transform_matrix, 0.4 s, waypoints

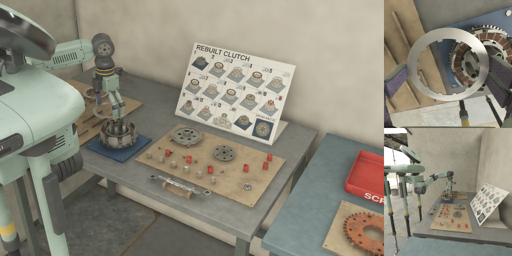R 571 164 102, 0 1 -100, -16 -99 -1, 112. Base. Camera -301 -855 856, 68 50 -53, 61 -79 3
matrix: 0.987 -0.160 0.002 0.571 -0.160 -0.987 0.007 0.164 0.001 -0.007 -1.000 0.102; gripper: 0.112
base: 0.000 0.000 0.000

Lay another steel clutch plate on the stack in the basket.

matrix: 0.993 -0.121 0.004 0.551 -0.121 -0.993 0.001 0.102 0.004 -0.001 -1.000 0.100; gripper: 0.109
